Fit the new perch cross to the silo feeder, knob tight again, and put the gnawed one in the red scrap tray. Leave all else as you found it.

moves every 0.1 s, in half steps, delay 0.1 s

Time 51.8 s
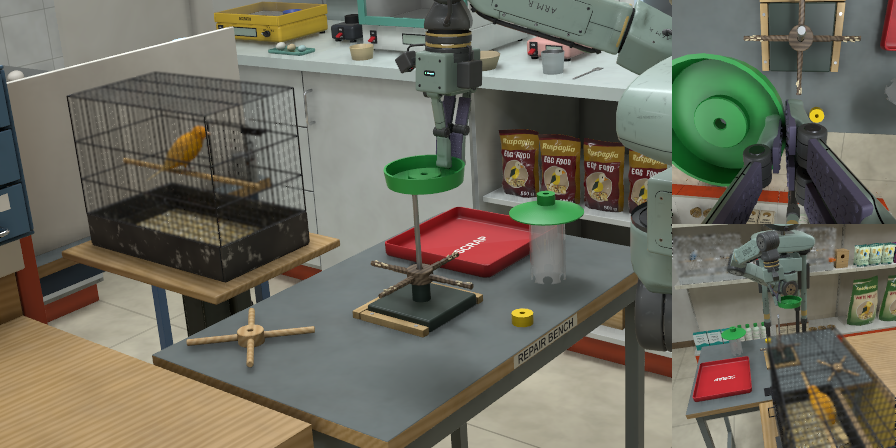C519 R530612625493600494565509575002e615586608

R510598427
R505622459
R502632483
R500634497
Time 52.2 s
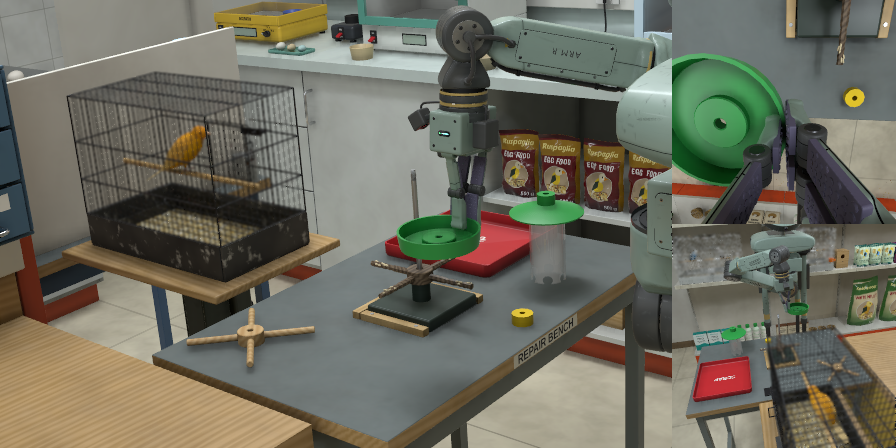C519 R532631608494600494565509575002e623596610

R500636500
R502622499
R502604499
R500572500
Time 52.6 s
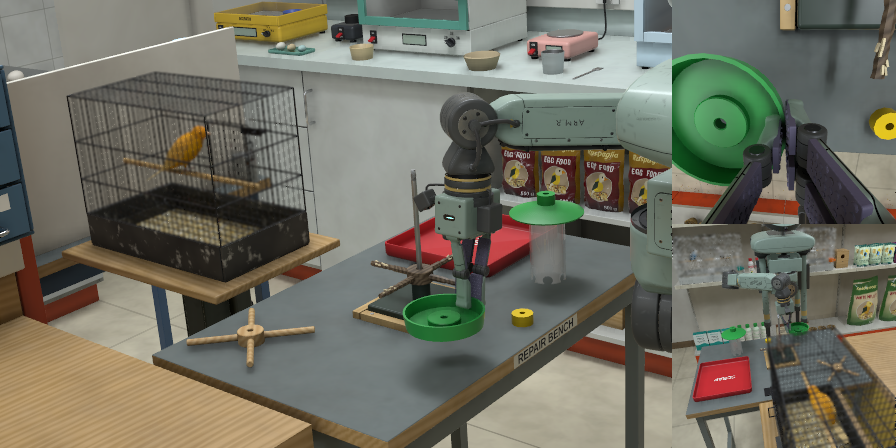C519 R532659608494600493565510575002e626608613

R500542500501500502518
R500518500
R500504500500500500500
hold
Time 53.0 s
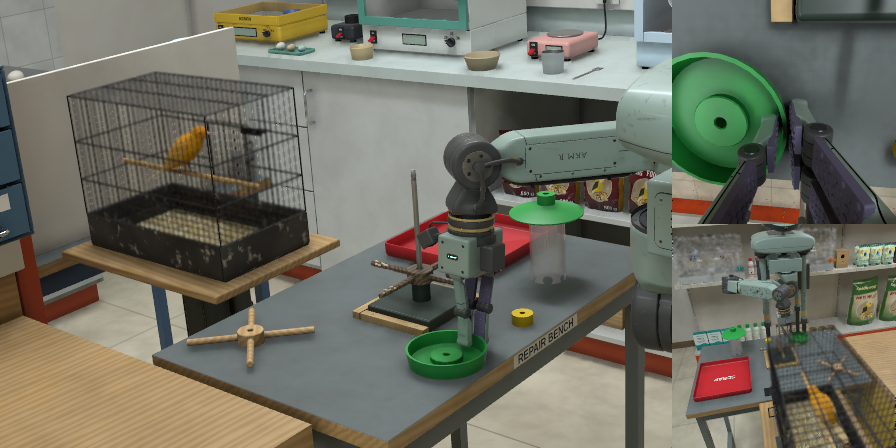C519 R533670608493600493565510575012e627613614

R500500500
hold
hold
hold
R500476500
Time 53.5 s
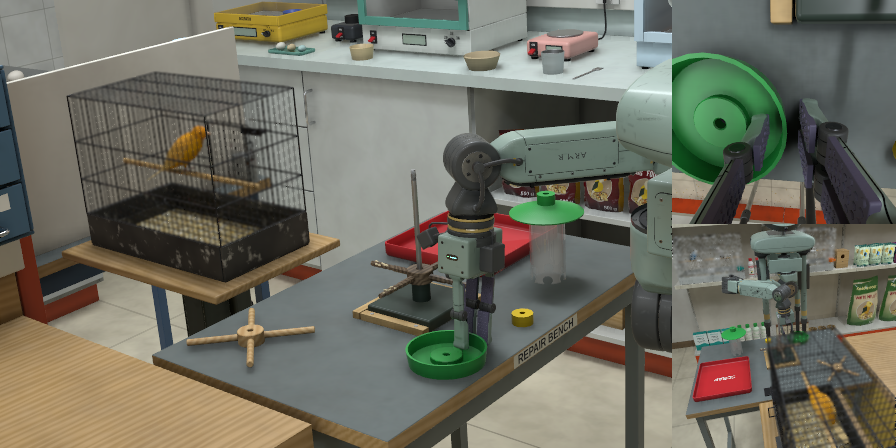C519 R532670608493600493565510575024e627613614

R498448501500498500500
R493424504500488500500
R485414507502472499500
R470426514505446496500
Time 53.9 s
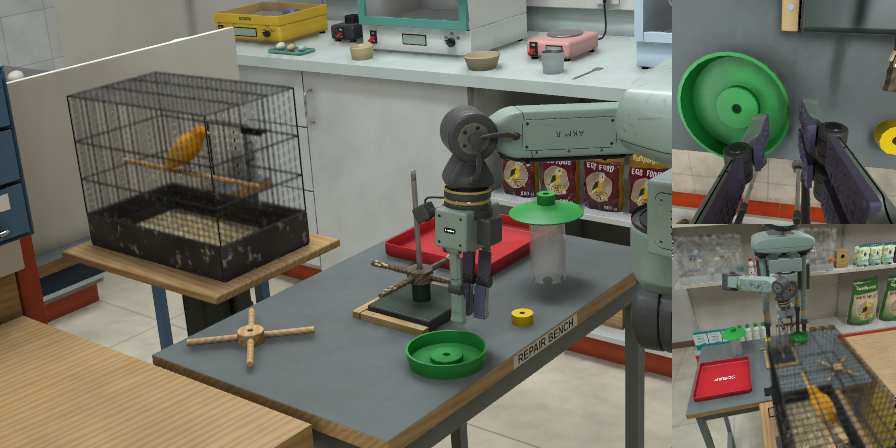C519 R532658608494600493561509579024e626609614

R458452519506424495500
R449472524507410496500
R448482528507406499504
R447490533508406501500e441492513
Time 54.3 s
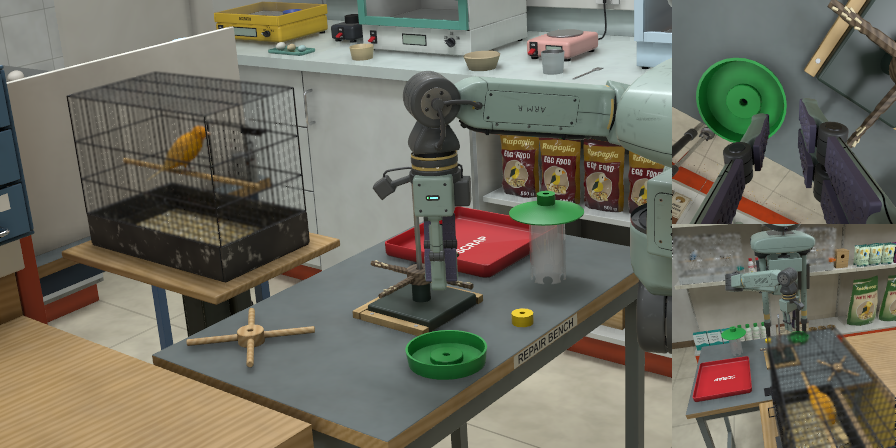C519 R522648613499600495508505600024e613607618

R448494543507406502500e448494509
R448500556504410502500e450500508
R452508561504418502500e454496504
R462508552504440502500e466496502
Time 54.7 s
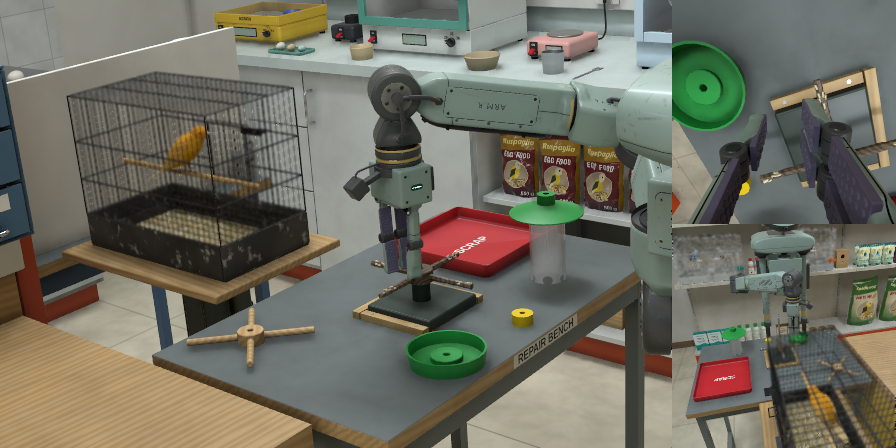C519 R511648623500600498444501583028e600607621

R475506536501460502500
R490504519501480502500
R498502507
hold
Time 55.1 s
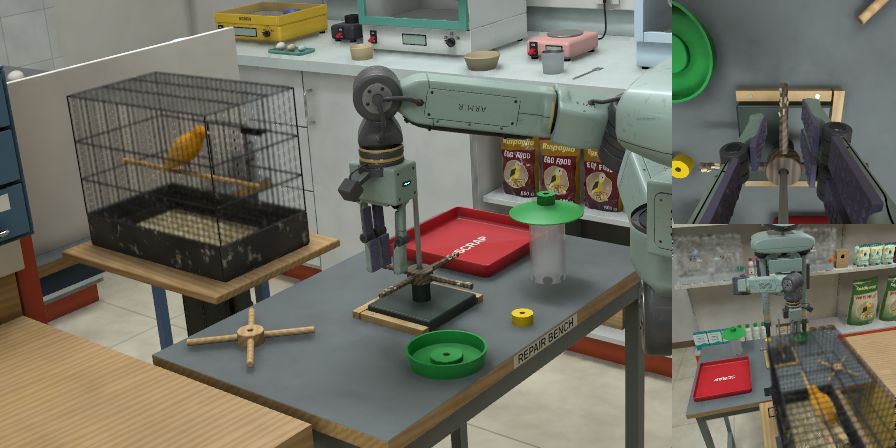C519 R507649630500600499425500566028e594607621

hold
R499520498500500500500
R500540497500498500500
R502548499
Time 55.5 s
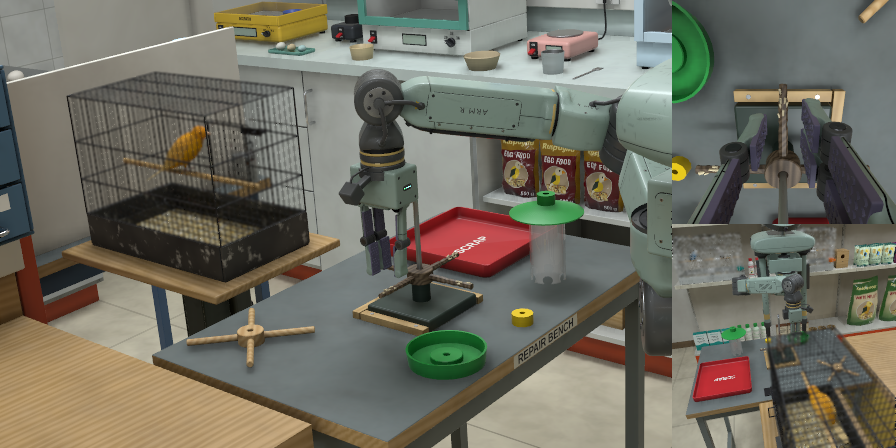C519 R507651629500600500425500566028e595608621

R502542499500498500500
R502524499
hold
hold
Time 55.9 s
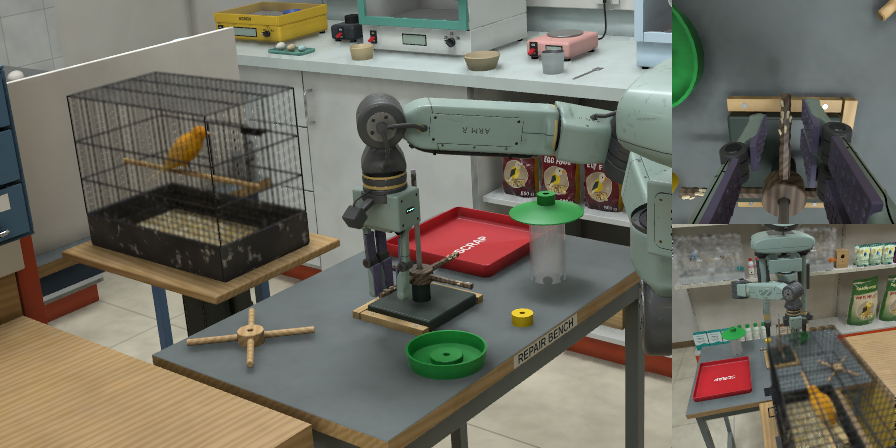C519 R507659629500600500424500565028e596612622

R500500500500500500472
hold
hold
hold
hold
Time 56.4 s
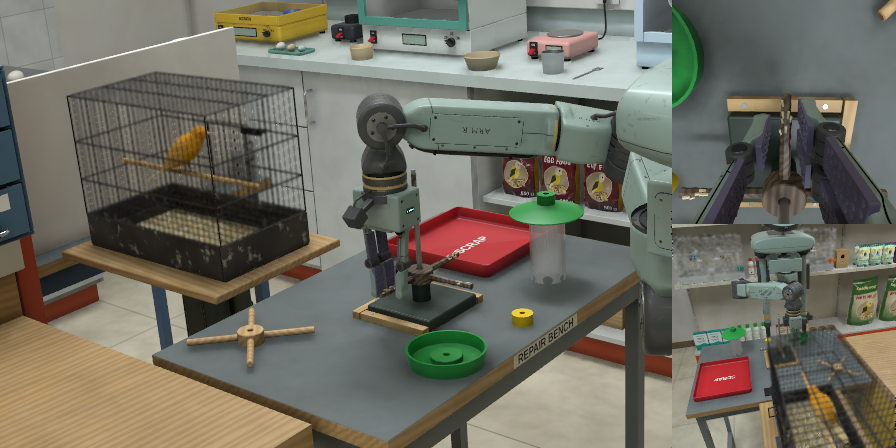C519 R507659629500600500424500565018e596612622

hold
hold
hold
hold
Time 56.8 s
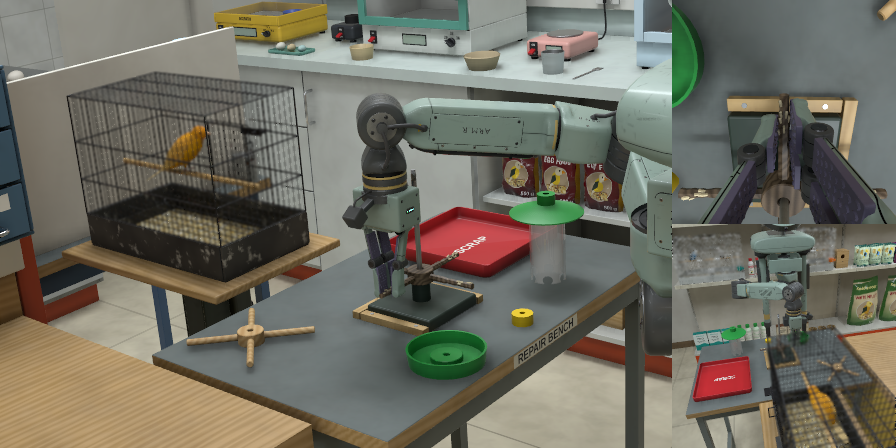C519 R507659629500600500424500565008e596612622

hold
R500476500
R500446500
R499410498
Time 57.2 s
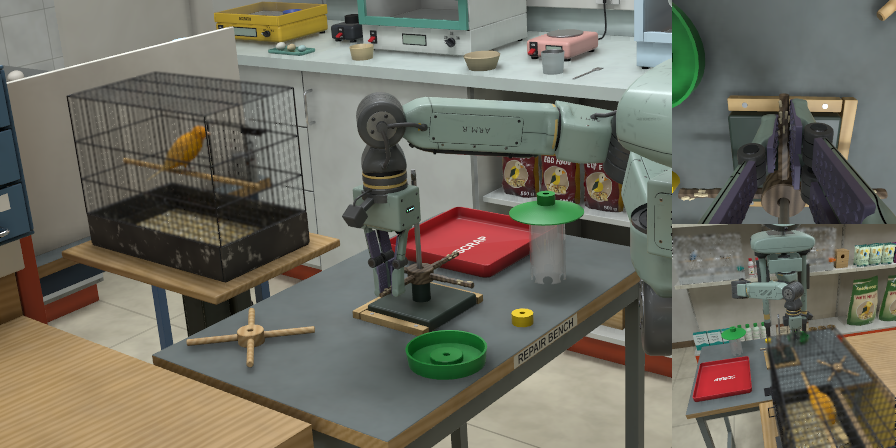C519 R507657629500600500424500565008e596611622

R500386500
R500370500
R500370500
R500382500
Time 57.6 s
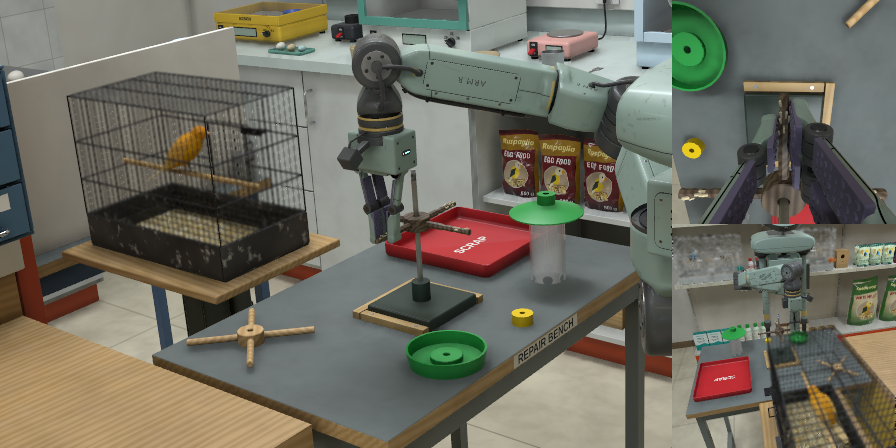C519 R507634629499600500424500565008e593600619

R501396502
R509432514500496500500
R518468532502490499500
R535492564500482497500
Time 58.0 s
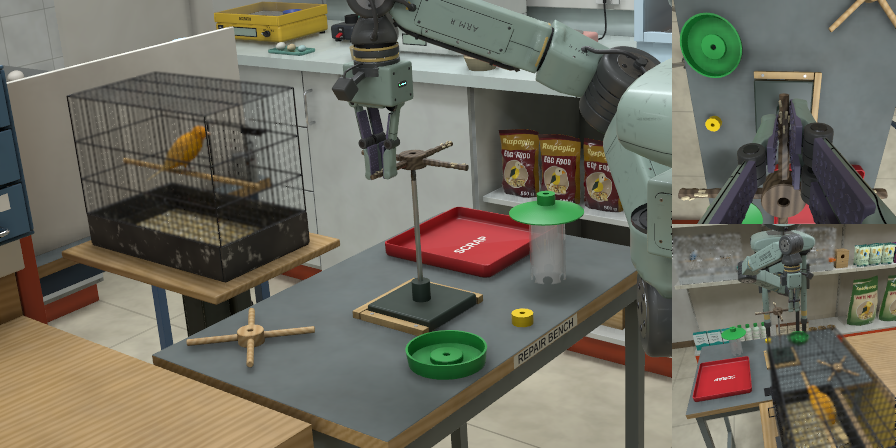C519 R508612630499600500423500564008e588590614

R551500590500474500500
R562506607500468500500e524508504
R567514613502466499500e520504502
R566530611502464499500e516516507
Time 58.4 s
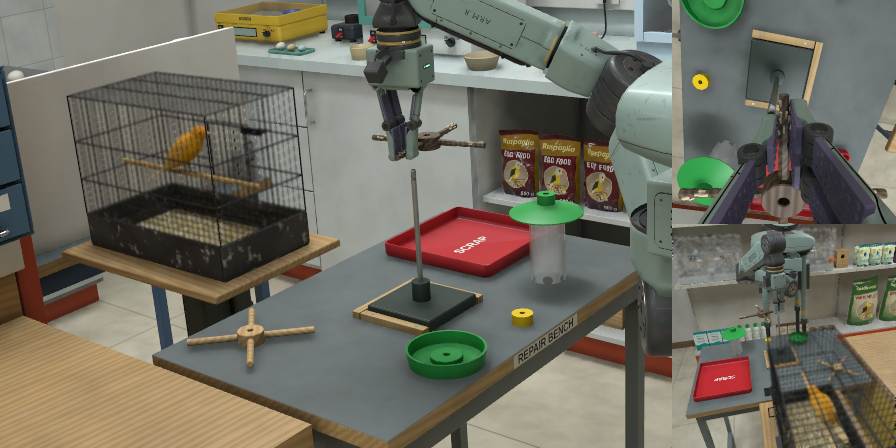C519 R517612647500600499413500549008e591592615

R561550605503464500500
R555576592503466500500
R548592577502470499500
R542604566502472499500
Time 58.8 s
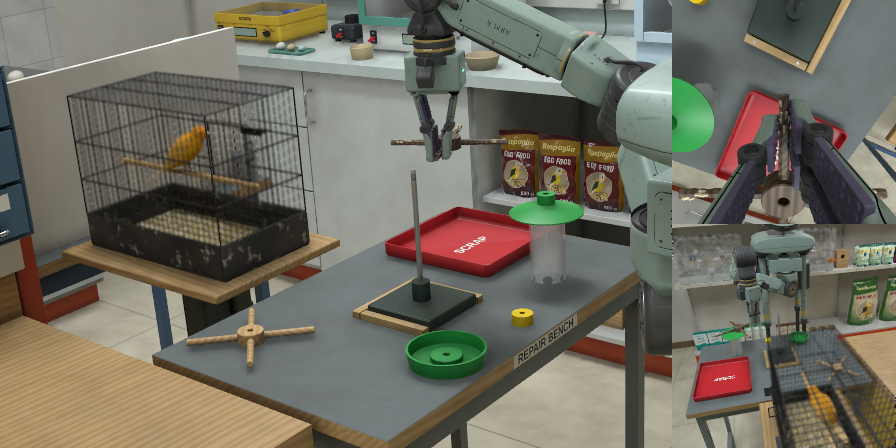C519 R531622670499600499403500525008e595598618

R541612562503472500500e533550514
R539610556503474500500e530538509
R536606553500474500500e519540507
R526580541500480500500
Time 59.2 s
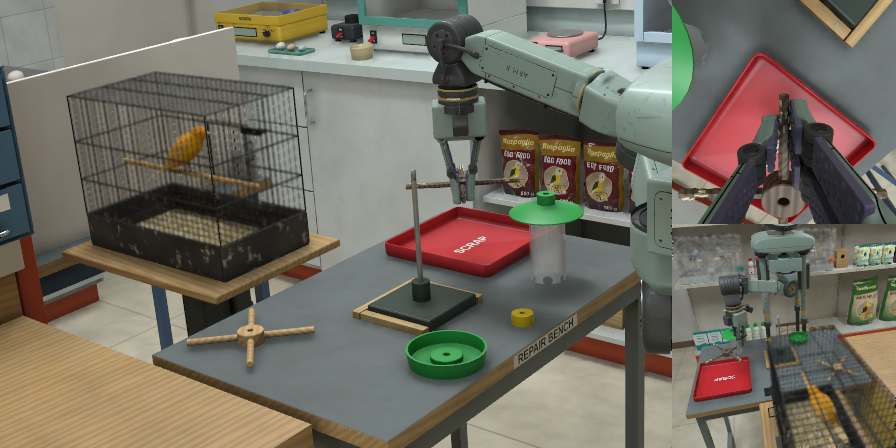C519 R540645683500600499400500504008e601608621

R517554527503486500500
R511526514
hold
hold
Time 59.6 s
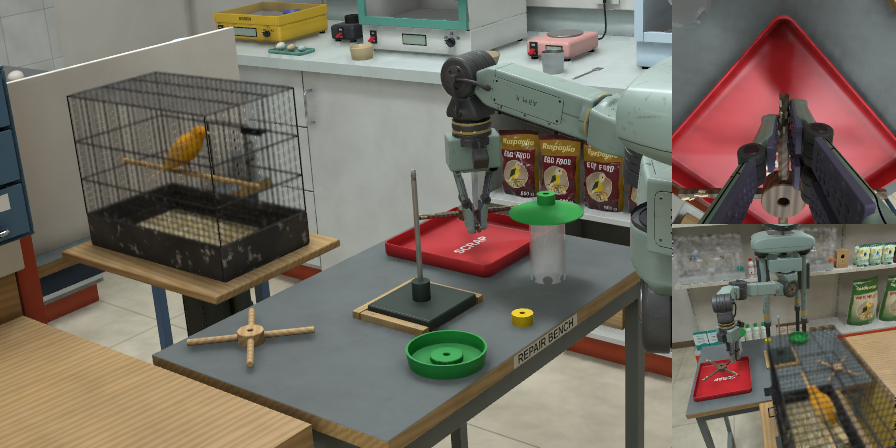C519 R544658690500600500400500493008e602614622

hold
hold
R500516500
R500534500
R500548500
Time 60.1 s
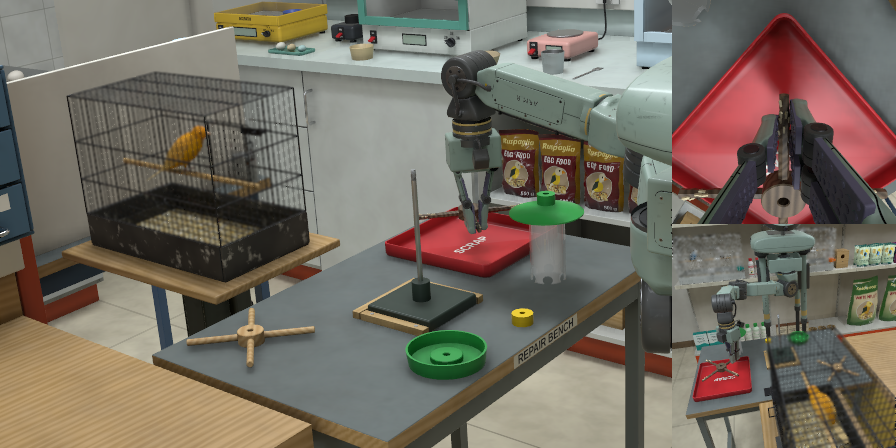C519 R544659689500600500400500493008e602614622

R500550500
R500542500
R498526501500500500519
R499510498
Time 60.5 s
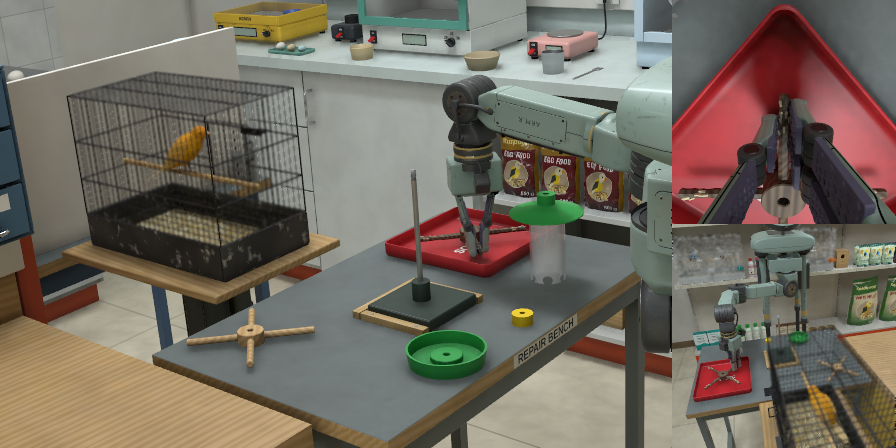C519 R544669690500600500400500494008e604619623

hold
hold
hold
hold
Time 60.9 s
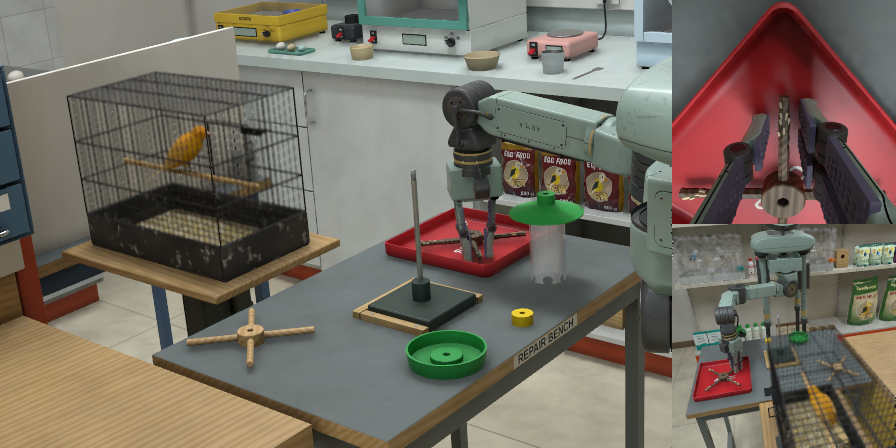C519 R544670689500600500400500494027e604620623

hold
hold
R500476500
R497448500
R480422491
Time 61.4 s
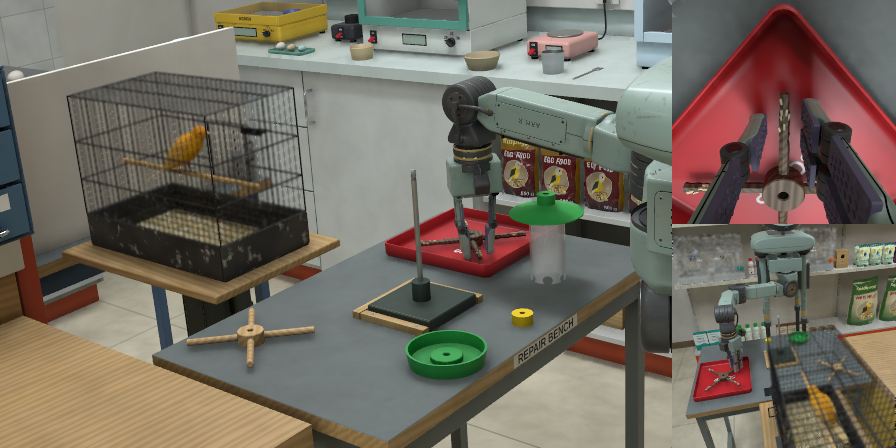C519 R544667689500600500400500494027e604619623

R458412480
R425424466
R401448452
R385468442
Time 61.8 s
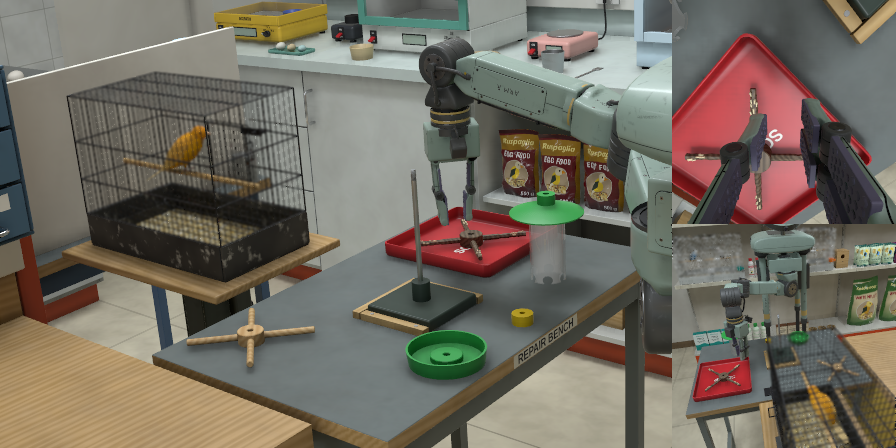C519 R532650684500600500400500494027e597611622

R387478438
R386486431
R392490426
R397498419498500501500
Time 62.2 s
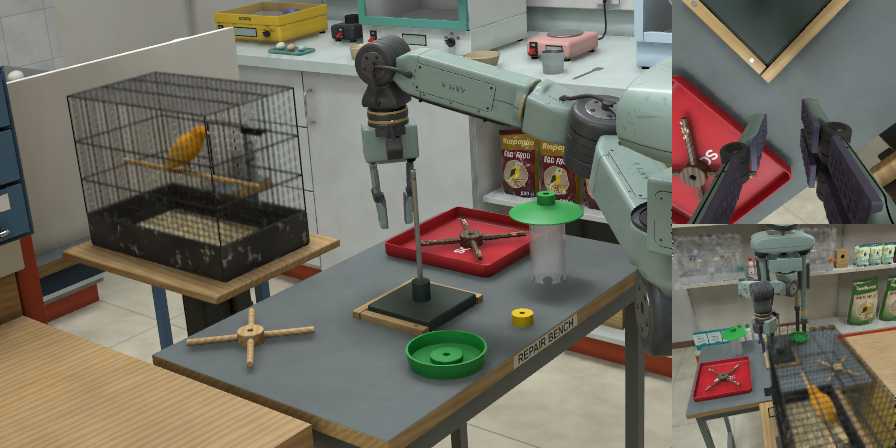C519 R508646670501600500400501494027e582607621

R401504415
R404510409
R409516406
R416522401
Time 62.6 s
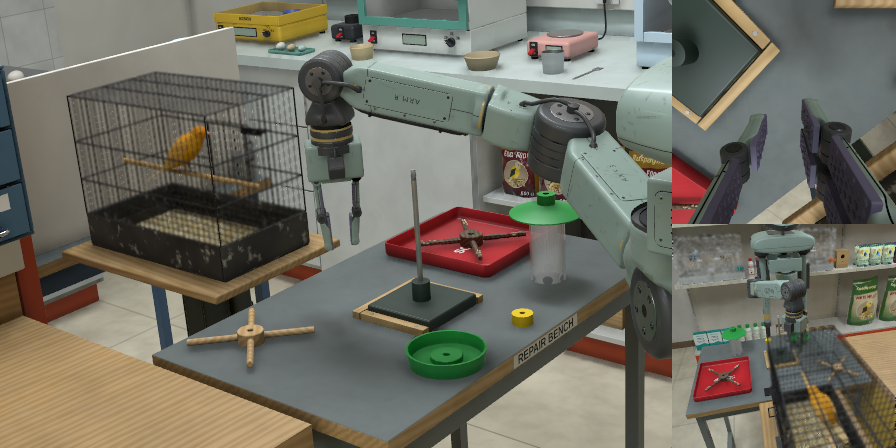C519 R487647651500600500400500494027e570607619

R420526397
R422528396
R425530396
R426530395
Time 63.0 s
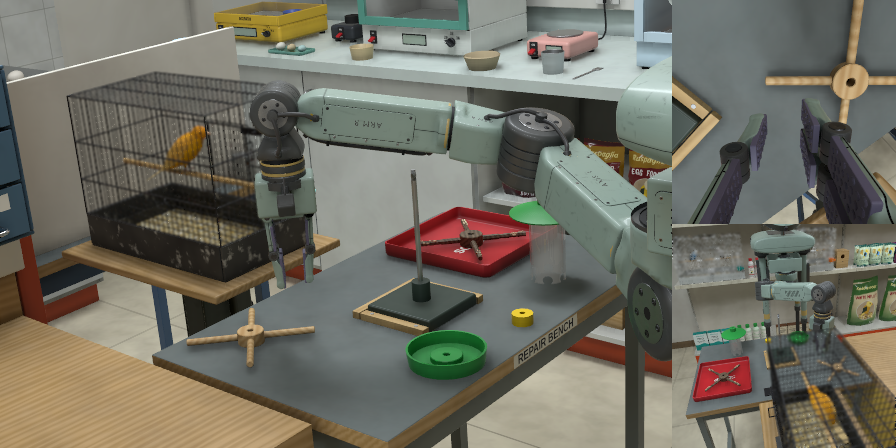C519 R469652629500600500400500494027e558608617

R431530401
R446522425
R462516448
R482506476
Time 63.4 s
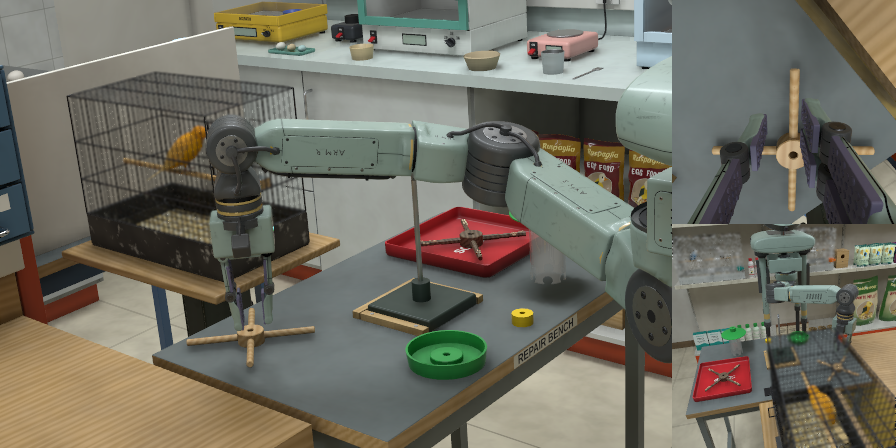C519 R456658610501600500400501494027e546611612

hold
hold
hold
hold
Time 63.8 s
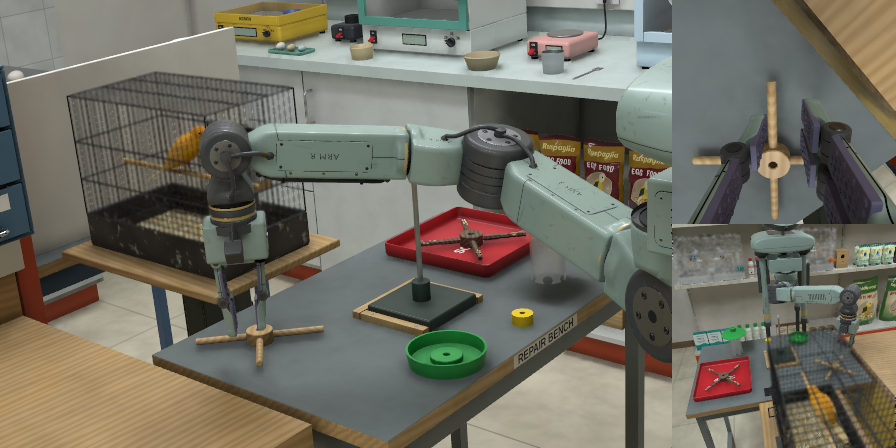C519 R455659608500600500400500494027e544611611

hold
R503500500
R514500501
R530500501
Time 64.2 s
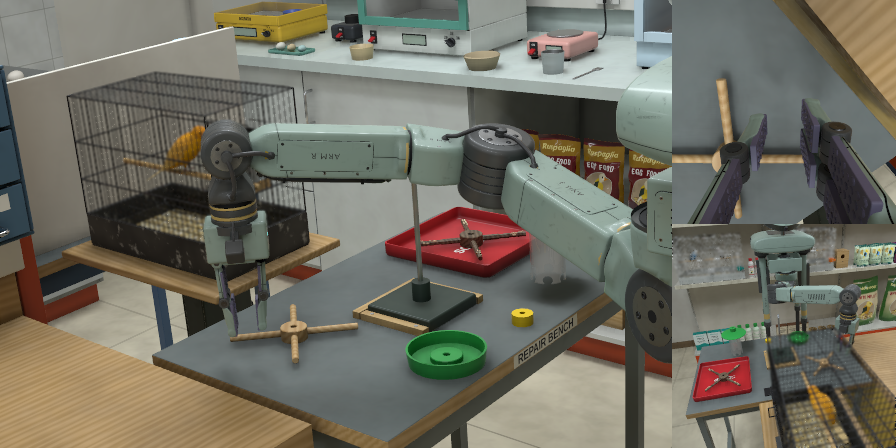C519 R455659608500600500400500494027e544611611

R547500500500498500500
R558500501
R552500501
R537500501
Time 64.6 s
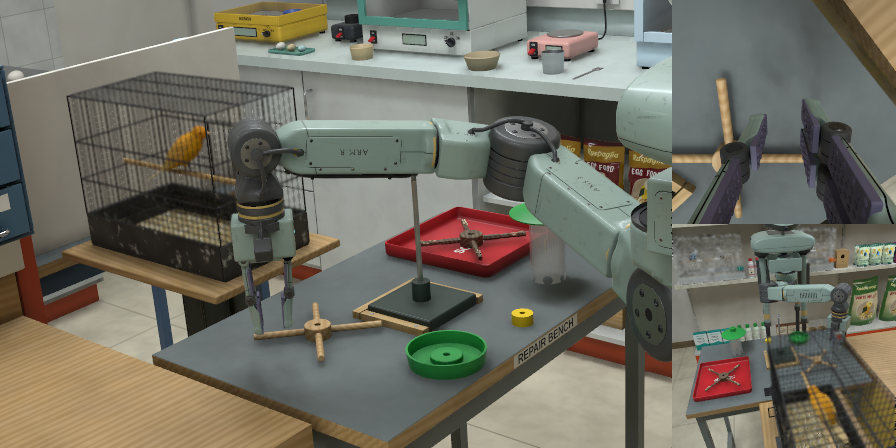C519 R466659609500600500400500493027e554611615

R518500500
hold
hold
hold
R523506499
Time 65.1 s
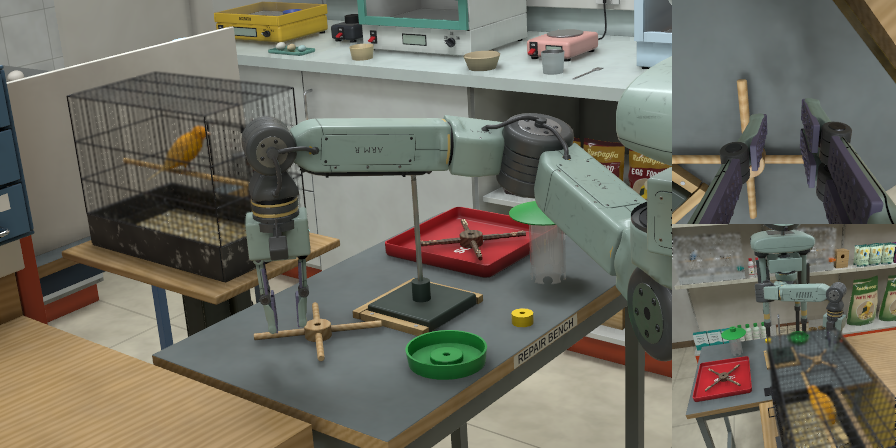C519 R469659609500600500400500493027e558610617

R545514501
R552528504
R543542501
R521552501
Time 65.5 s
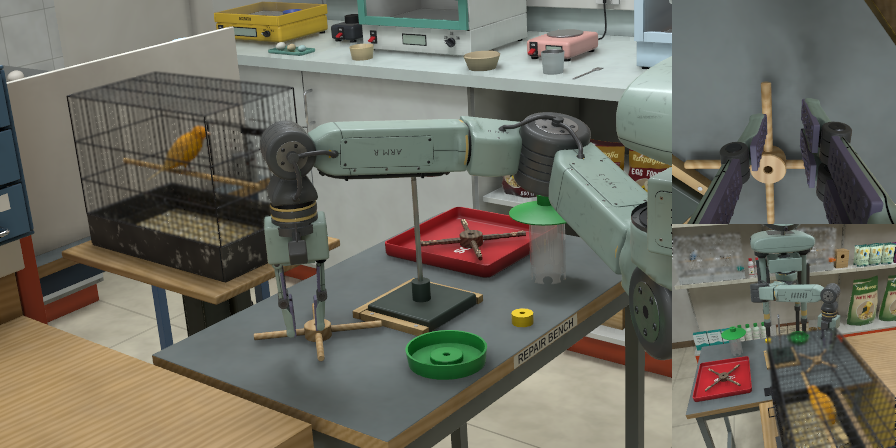C519 R477662609500600500400500493027e566612620

R508550501
R500530500
hold
R500500500
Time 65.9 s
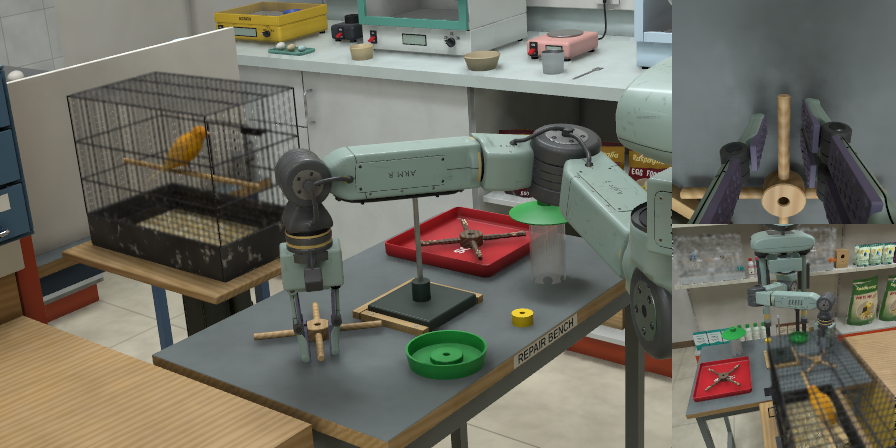C519 R480671609500600500400500493027e569616622

R500500500500500500472
hold
hold
hold
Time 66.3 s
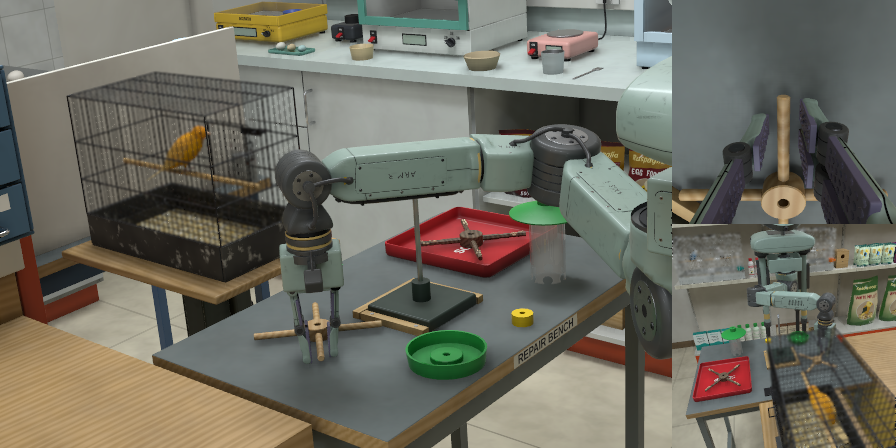C519 R480671609500600500400500493021e569616622

hold
hold
hold
hold
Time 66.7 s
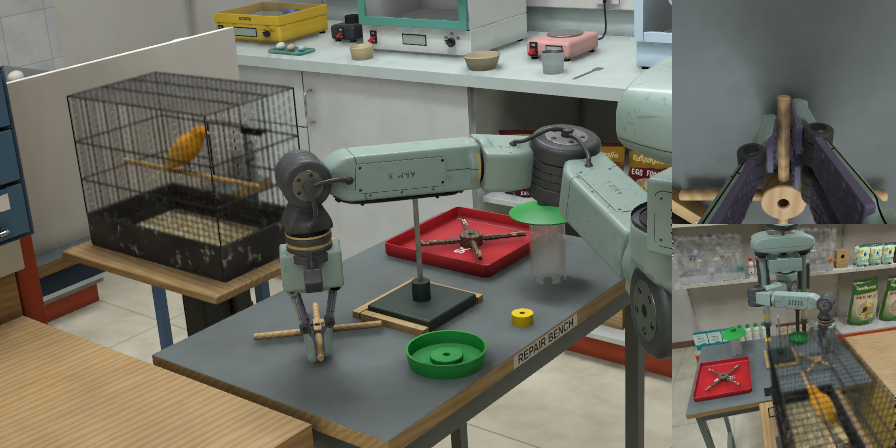C519 R480671609500600500400500493009e569616622

hold
hold
R501476502
R501448502
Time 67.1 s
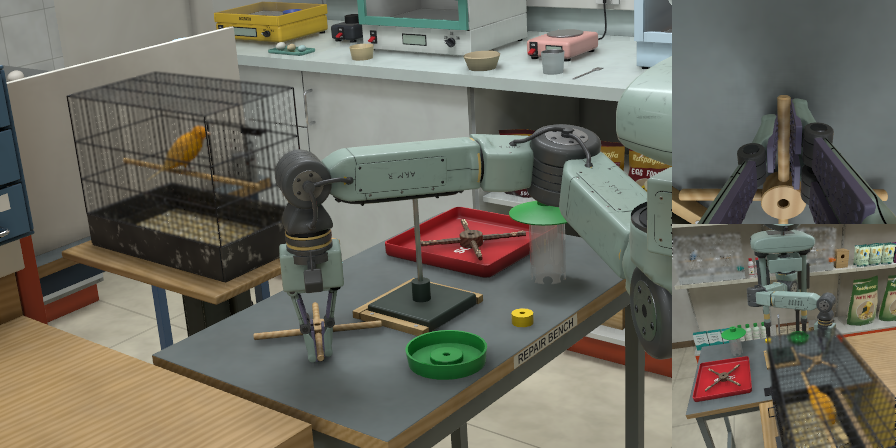C519 R480671609500600500400500493008e569616622

R507416505500508500500
R512394511500518500500
R520382517500526500500
R523378522500534500500
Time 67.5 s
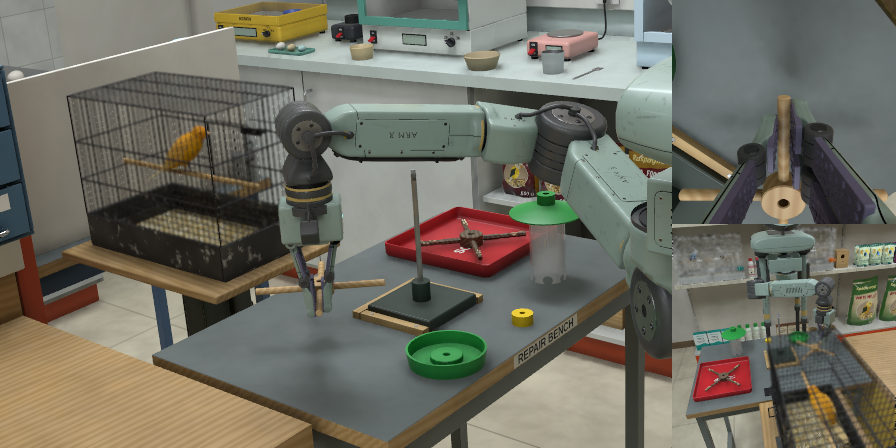C519 R481651611500600500400500502008e570608620

R526378525502538499500
R529378525502540499500
R538388531500542500500
R552400540500546500500
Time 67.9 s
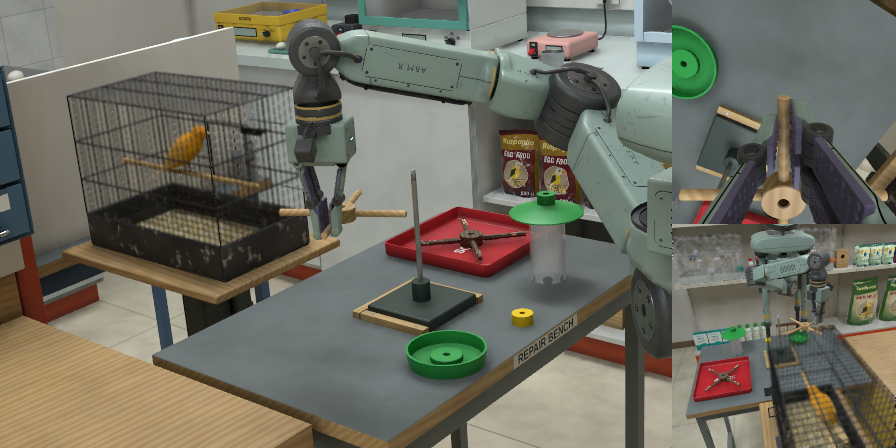C519 R487625616500600500404500530008e573595615

R569428549499548498500
R579460551499544498500
R569484546500534500500
R548500533502520499500
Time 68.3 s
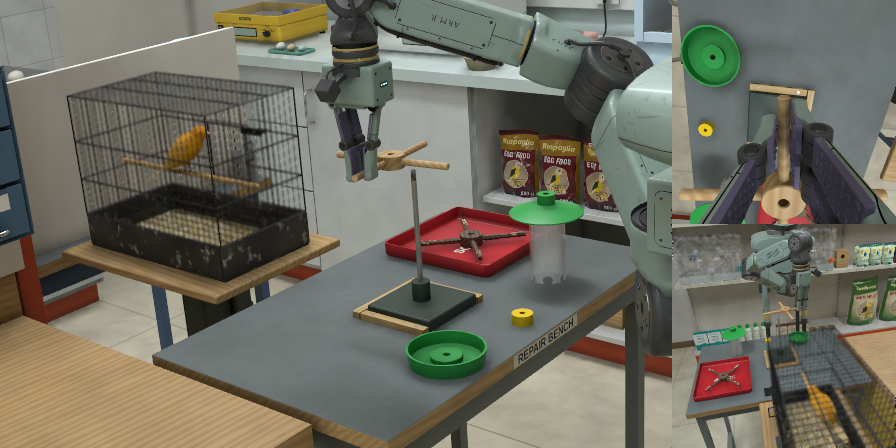C519 R502612626499600499420500560008e583586612

R523504515500510497500
hold
R500500500500500500500
hold
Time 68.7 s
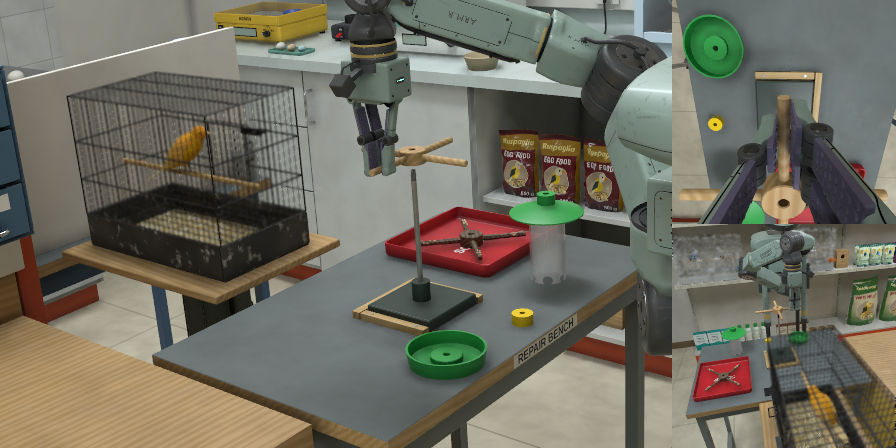C519 R507612629500600499424501565008e588586613

R500502500
R500514500
R499524498
R499528498
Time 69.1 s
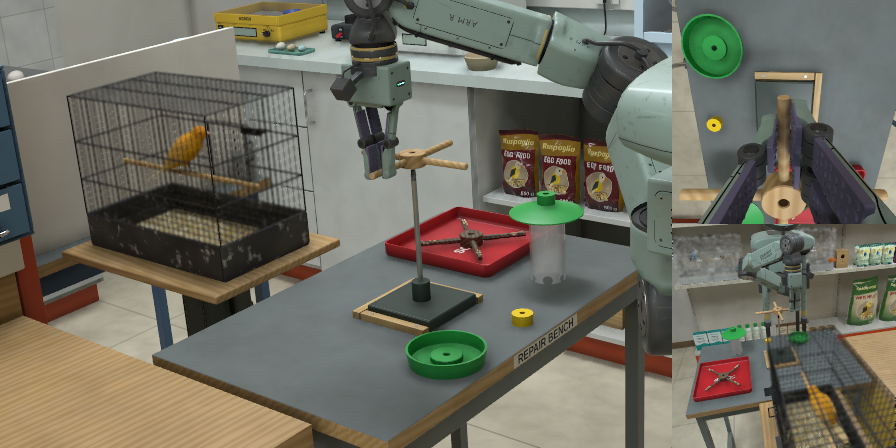C519 R507614629500600500424500565008e589587613

R500532500
R500548500
R500566500
R500582500
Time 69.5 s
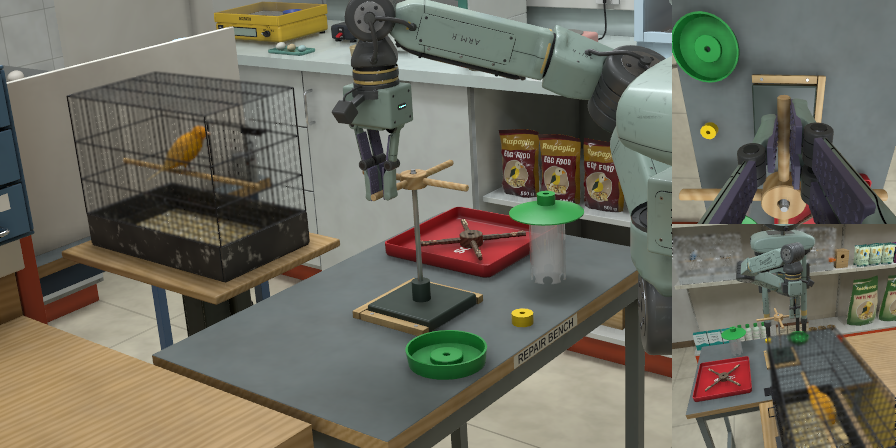C519 R507623629500600500424500565008e591590615

R500590500
R498594501
R500592500
R500590500
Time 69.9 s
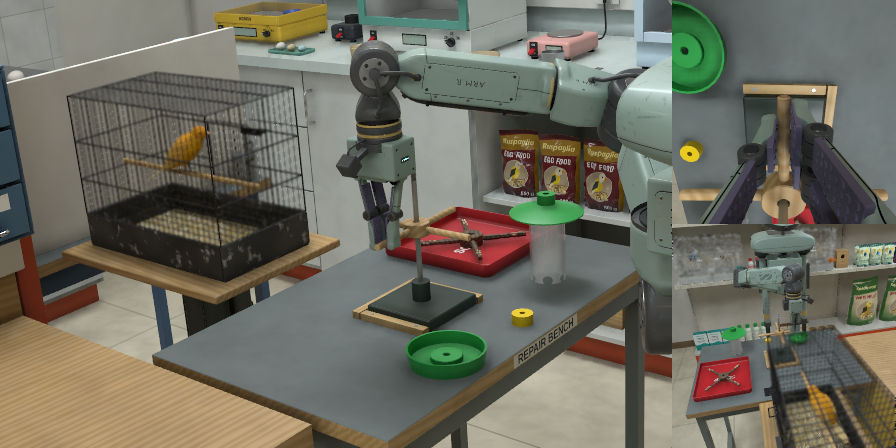C519 R507642629500600500424500565008e594599619

R500580500
R500558500
R500536500500500500519
R500516500
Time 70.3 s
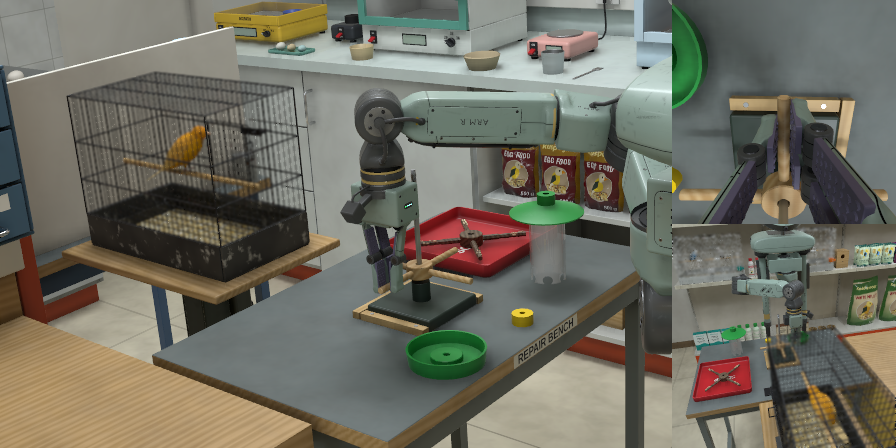C519 R507658629500600499424500565008e596607621

hold
hold
hold
hold
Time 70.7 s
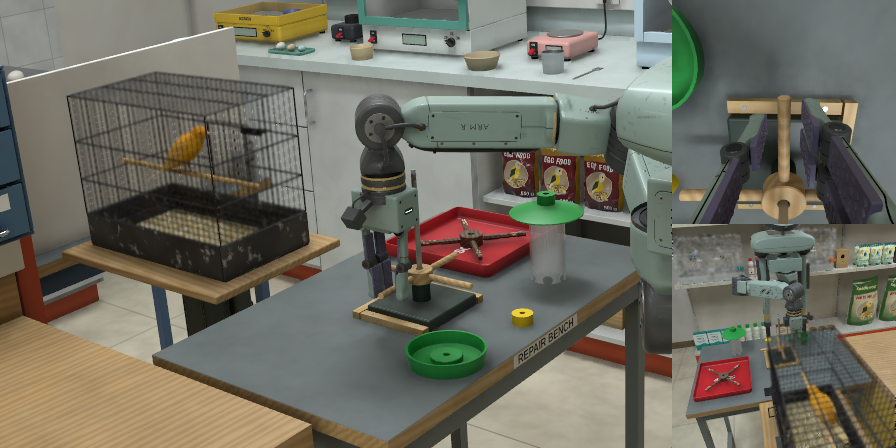C519 R507659629500600500424500565027e596608621

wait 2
R502476499
R505454493500506500500
R515446477500524500500
R527458460500544500500
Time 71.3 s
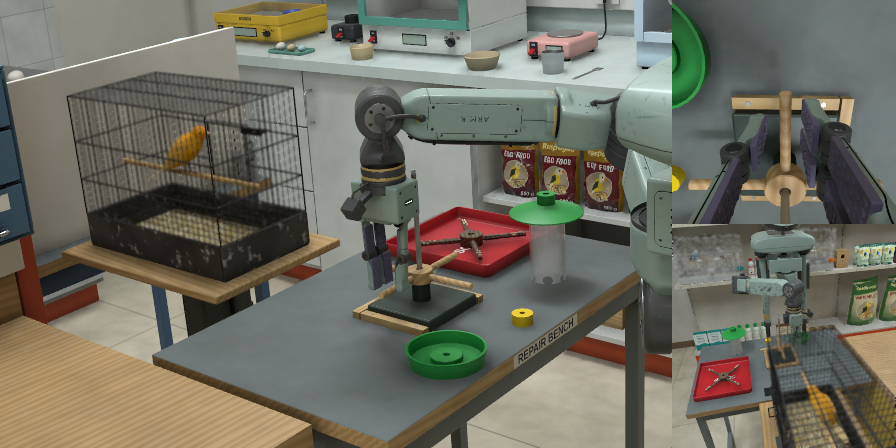C519 R507654628500600500425500566027e596605621

R542476447500568500500
R551492439497586500500e554476481
R556504448493594498500e555494485
R555512460490596498500e557502487
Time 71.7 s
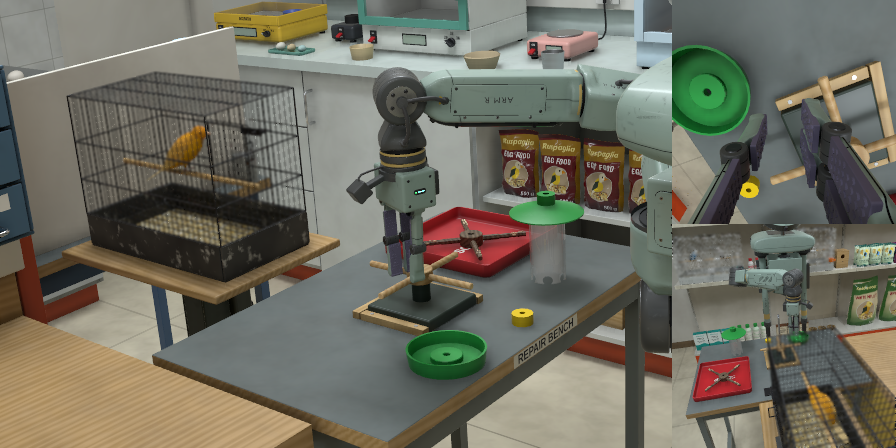C519 R515648618500600500463500593027e605598617

R554516468490598500500e559518490
R552516472491598502496e564512483
R546522477491586502500e562504477
R539532481491574502500e554524487
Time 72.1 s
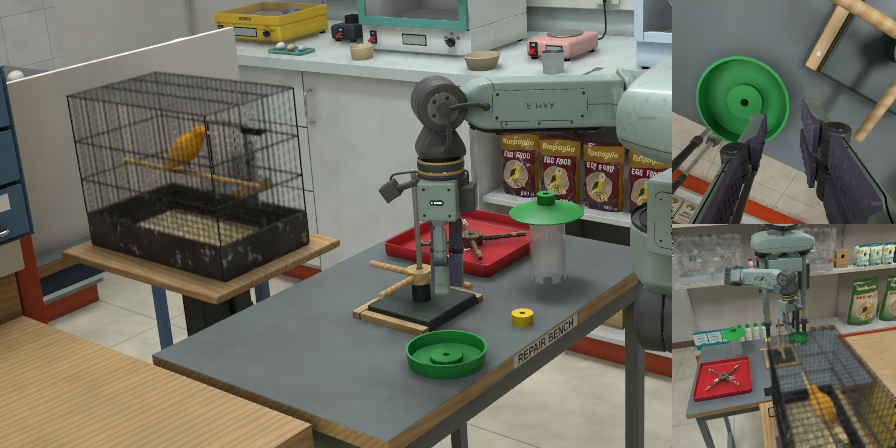C519 R527651610497600495532506595027e618600614

R524542488494548502500e534542500
R512546495497522500500
R504530499499506498500
R500510500500502500500
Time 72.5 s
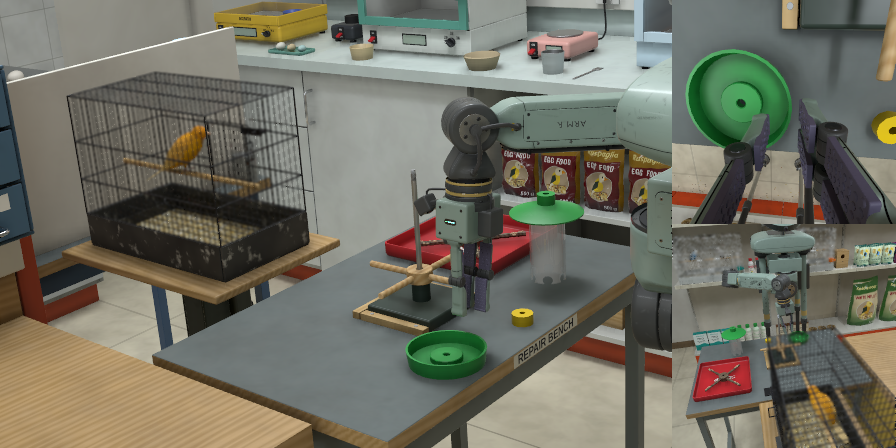C519 R533659608494600493565510576023e627606612

hold
hold
R500520500
R498540501
